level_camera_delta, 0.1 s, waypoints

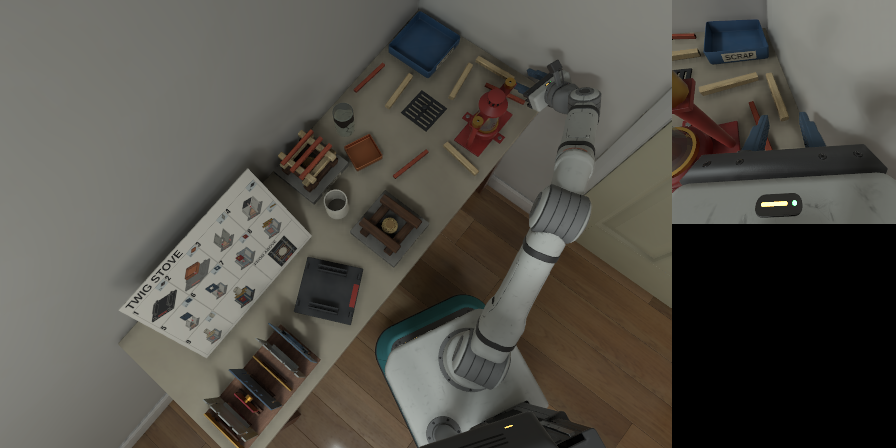R 404 1279 756, -41 59 70, 79 -14 59, 43. Camera 1340, -8 96 27, 100 9 0

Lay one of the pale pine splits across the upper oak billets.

R499500503500500500500
